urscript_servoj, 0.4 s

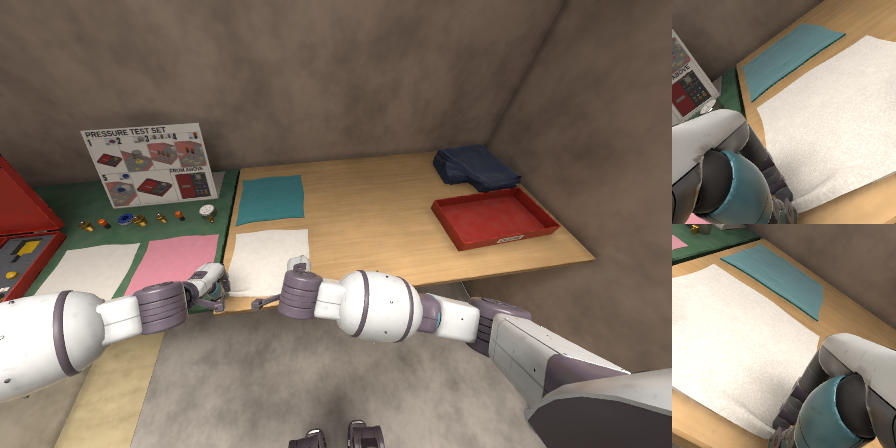R joints 45 25 -72 123 -1 -96 73, 475 63 22, 2 0 -100, 100 0 2, 0, tips 22 46 154, 25 66 156, 9 56 78. L joints 67 74 -94 130 11 -57 85, 482 297 23, 3 1 -100, -100 -1 -3, 0, tips 22 -51 154, 24 -72 155, 9 -56 78. Torso joints 527. Base. Camera 154 -9 698, 64 -7 -77, -12 -99 0
servoj([0.7813, 0.4361, -1.2484, 2.1436, -0.0176, -1.6806, 1.2804]) # right
rq_move(255) # right
set_thumb([0.022, 0.046, 0.154]) # right
set_index([0.025, 0.066, 0.156]) # right
set_middle([0.009, 0.056, 0.078]) # right
servoj([1.1654, 1.2972, -1.6386, 2.2752, 0.1845, -0.9902, 1.4869]) # left
rq_move(255) # left
set_thumb([0.022, -0.051, 0.154]) # left
set_index([0.024, -0.072, 0.155]) # left
set_middle([0.009, -0.056, 0.078]) # left
set_torso([0.527])
set_base([0.000, 0.000, 0.0000])

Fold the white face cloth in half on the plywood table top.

servoj([0.8026, 0.4233, -1.2205, 2.1608, 0.0193, -1.7251, 1.2534]) # right
rq_move(254) # right
set_thumb([0.025, 0.079, 0.140]) # right
set_index([0.031, 0.034, 0.141]) # right
servoj([1.1953, 1.3046, -1.6150, 2.2950, 0.2554, -1.0162, 1.4497]) # left
rq_move(254) # left
set_thumb([0.025, -0.083, 0.140]) # left
set_index([0.030, -0.041, 0.141]) # left
set_middle([0.009, -0.055, 0.079]) # left
